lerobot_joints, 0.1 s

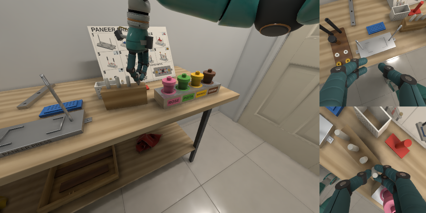R joints 69 39 -45 80 67 -94 96, 561 -143 113, 12 10 -99, 65 -76 0, 2, tips 0 -10 145, 12 12 146, -12 8 145. L joints 66 84 -43 126 -95 77 -54, 437 250 233, 37 -16 -91, -40 -92 -1, 24, tips 0 21 145, 12 -20 147, -12 -20 146. Torso joints 483. Base. Head -27 36. Camera 186 -40 254, 72 -37 -59, -46 -89 0
{"right_j1.pos": 69.1, "right_j2.pos": 38.6, "right_j3.pos": -44.8, "right_j4.pos": 79.9, "right_j5.pos": 66.6, "right_j6.pos": -93.6, "right_j7.pos": 95.5, "right_grip.pos": 2, "right_thumb_x.pos": 0.0, "right_thumb_y.pos": -9.5, "right_thumb_z.pos": 144.5, "right_index_x.pos": 11.5, "right_index_y.pos": 11.8, "right_index_z.pos": 146.0, "right_middle_x.pos": -11.5, "right_middle_y.pos": 7.7, "right_middle_z.pos": 145.5, "left_j1.pos": 65.6, "left_j2.pos": 83.5, "left_j3.pos": -43.5, "left_j4.pos": 126.3, "left_j5.pos": -95.5, "left_j6.pos": 76.9, "left_j7.pos": -53.6, "left_grip.pos": 19, "left_thumb_x.pos": 0.0, "left_thumb_y.pos": 20.9, "left_thumb_z.pos": 145.3, "left_index_x.pos": 11.5, "left_index_y.pos": -20.2, "left_index_z.pos": 146.8, "left_middle_x.pos": -11.5, "left_middle_y.pos": -20.1, "left_middle_z.pos": 146.2, "t1.pos": 482.9, "forward.pos": 0.0, "left.pos": 0.0, "turn_left.pos": 0.0, "pan.pos": -27.4, "tilt.pos": 36.0}

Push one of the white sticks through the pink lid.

{"right_j1.pos": 71.2, "right_j2.pos": 39.2, "right_j3.pos": -43.6, "right_j4.pos": 80.2, "right_j5.pos": 68.0, "right_j6.pos": -96.1, "right_j7.pos": 95.8, "right_grip.pos": 0, "right_thumb_x.pos": 0.0, "right_thumb_y.pos": -3.5, "right_thumb_z.pos": 141.5, "right_index_x.pos": 11.5, "right_index_y.pos": 4.7, "right_index_z.pos": 143.3, "right_middle_x.pos": -11.5, "right_middle_y.pos": 4.7, "right_middle_z.pos": 144.5, "left_j1.pos": 65.5, "left_j2.pos": 83.6, "left_j3.pos": -43.5, "left_j4.pos": 126.3, "left_j5.pos": -95.5, "left_j6.pos": 76.9, "left_j7.pos": -53.6, "left_grip.pos": 19, "left_thumb_x.pos": 0.0, "left_thumb_y.pos": 20.4, "left_thumb_z.pos": 145.1, "left_index_x.pos": 11.5, "left_index_y.pos": -20.3, "left_index_z.pos": 146.7, "left_middle_x.pos": -11.5, "left_middle_y.pos": -19.8, "left_middle_z.pos": 146.3, "t1.pos": 483.0, "forward.pos": 0.1, "left.pos": 0.0, "turn_left.pos": 0.0, "pan.pos": -27.4, "tilt.pos": 36.0}
